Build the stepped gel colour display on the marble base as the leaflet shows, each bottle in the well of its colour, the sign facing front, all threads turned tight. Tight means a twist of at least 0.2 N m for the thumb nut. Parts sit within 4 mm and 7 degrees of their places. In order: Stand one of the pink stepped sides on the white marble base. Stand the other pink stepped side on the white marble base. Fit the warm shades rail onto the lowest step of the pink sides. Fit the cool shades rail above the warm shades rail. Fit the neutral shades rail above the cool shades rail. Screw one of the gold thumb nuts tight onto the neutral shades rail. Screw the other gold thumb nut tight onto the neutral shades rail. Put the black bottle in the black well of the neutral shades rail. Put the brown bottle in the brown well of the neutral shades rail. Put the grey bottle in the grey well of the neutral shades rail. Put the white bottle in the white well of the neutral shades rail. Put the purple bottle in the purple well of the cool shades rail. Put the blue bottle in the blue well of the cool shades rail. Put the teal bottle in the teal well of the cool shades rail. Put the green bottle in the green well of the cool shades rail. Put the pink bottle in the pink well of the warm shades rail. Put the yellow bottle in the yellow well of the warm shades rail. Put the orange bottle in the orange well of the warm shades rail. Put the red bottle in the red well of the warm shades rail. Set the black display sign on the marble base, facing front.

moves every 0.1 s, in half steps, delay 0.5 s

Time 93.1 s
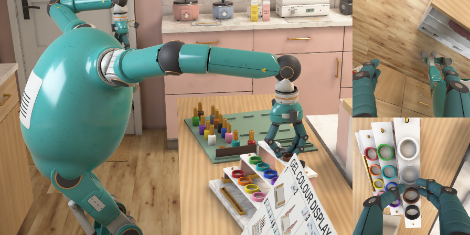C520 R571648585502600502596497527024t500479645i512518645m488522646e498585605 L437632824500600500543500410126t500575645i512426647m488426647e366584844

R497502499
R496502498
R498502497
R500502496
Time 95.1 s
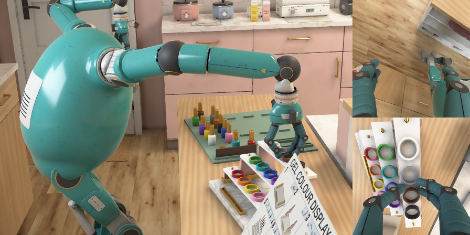C520 R571649585502600503596497527024t500479645i512518645m488522646e498585605 L437632824500600500543500410126t500575645i512426647m488426647e366584844

Rt500492501i500510501m500506500
R500496500t500488501i500513501m500510500
R500486500t500487501i500513502m500511501
R498474501t500493501i500507501m500506501
R495456512t500498500i500502500m500502500
R489444529500498500500
R471454567500494500500
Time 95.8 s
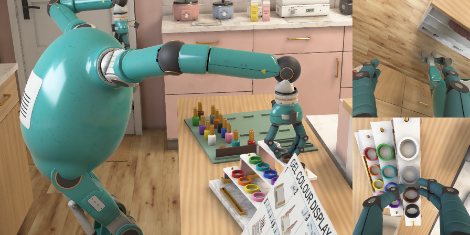C520 R571649586502600503596497527029t500477645i512523646m488524646e498585605 L437632824500600500543500410126t500575645i512426647m488426647e366584844

R454474602500486500500
R445496621500472500500
R443510627498458501500
R443518627499448503500
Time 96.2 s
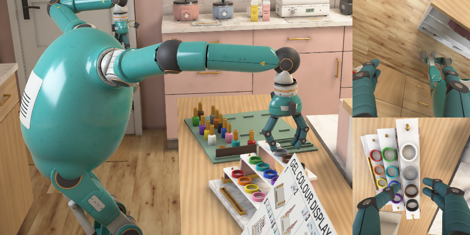C520 R570642587502600503596497527047t500467646i512532647m488531647e497584605 L437632824500600500543500410126t500575645i512426647m488426647e366584844

R443520627501442502500
R443522627501438502500
R444522628501438502500
R445524626499442503500
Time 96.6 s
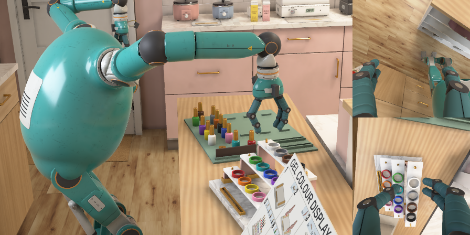C520 R560637609502600502591497542047t500467645i512531646m488531646e486577602 L437632824500600500543500410126t500575645i512426647m488426647e366584844

R446530623499448503500
R448550615501460502500
R453570600503474501500
R467584572503488501500
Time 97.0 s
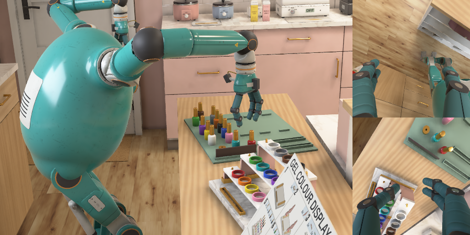C520 R548642636501600500565499576047t500467645i512531646m488531646e481575601 L437632824500600500543500410126t500575645i512426647m488426647e366584844

R481586543
R490568519
R497544506
R500520500
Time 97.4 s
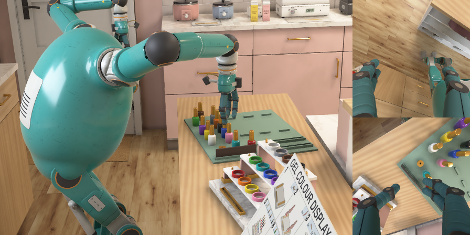C520 R537650661500600499536501593047t500467645i512531646m488531646e490578603 L437632824500600500543500410126t500575645i512426647m488426647e366584844

R500506500
hold
hold
hold
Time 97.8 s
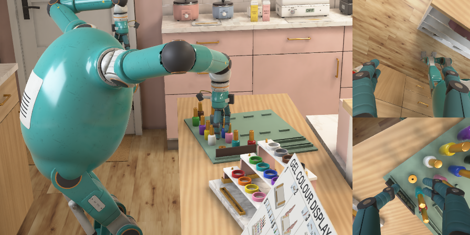C520 R534667669500600500533500594047t500467645i512531646m488531646e500585606 L437632824500600500543500410126t500575645i512426647m488426647e366584844

R502510499t500505500i500495500m500495500
R504524500500498500500
R504538500t500505500
R503546501t500505500i500495500m500495500
R501540502t500505500i500495500m500496500
R500530500t500505500m500496500
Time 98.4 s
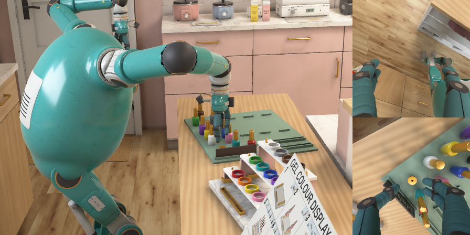C520 R534668669500600500533500594047t500467645i512531646m488531646e501586607 L437632824500600500543500410126t500575645i512426647m488426647e366584844

R500516500t500505500i500495500m500496500
Rt500505500i500496500m500496500
Rt500505500i500496500m500496500
Rt500505500i500496500m500496500
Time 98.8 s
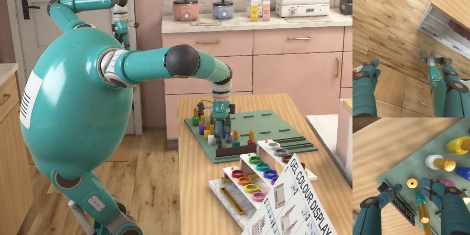C520 R534676669500600500532500595036t500473645i512526646m488526646e503589607 L437632824500600500543500410126t500575645i512426647m488426647e366584844

Rt500505500i500496500m500496500
Rt500502500i500496500m500495500
Rt500499500i500495500m500501500
Rt500505498i500497499m500497499
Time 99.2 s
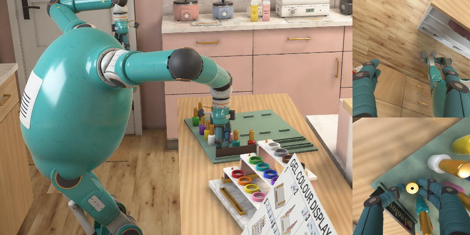C520 R534680669500600500532500595025t500479645i512521646m488521646e505591608 L437632824500600500543500410126t500575645i512426647m488426647e366584844

Rt500511496i500495498m500494498
Rm500493498
Ri500495498
Ri500493498m500492498
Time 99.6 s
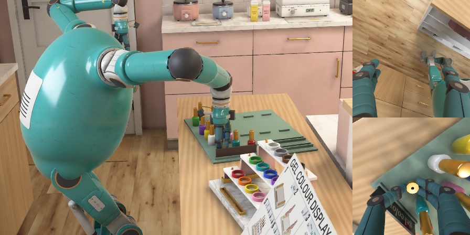C520 R534680669500600500532500595018t500483646i512517647m488519647e505591608 L437632824500600500543500410126t500575645i512426647m488426647e366584844

hold
hold
R502488499
R502472499
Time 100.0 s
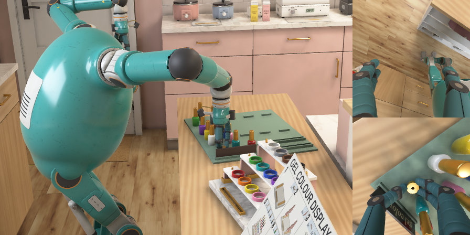C520 R534680669500600500532500595016t500484645i512516647m488518647e505591608 L437632824500600500543500410126t500575645i512426647m488426647e366584844

R501450497
R503430494
R510408478
R521392460500498500500t500509497m500492497
